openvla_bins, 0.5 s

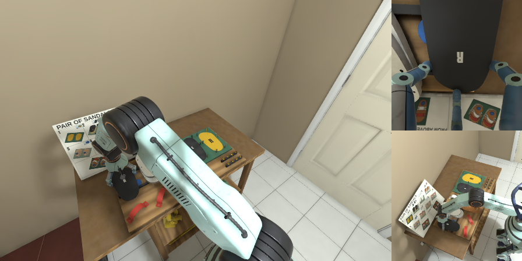R -373 214 813, -10 65 75, -99 1 -13, 94, tips 0 -59 149, 59 39 146, -30 17 147. Base. Camera 737, 0 -76 -65

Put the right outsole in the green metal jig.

145 90 111 128 128 128 141 128 128 128 128 128 128 128 128 128 128 128 128
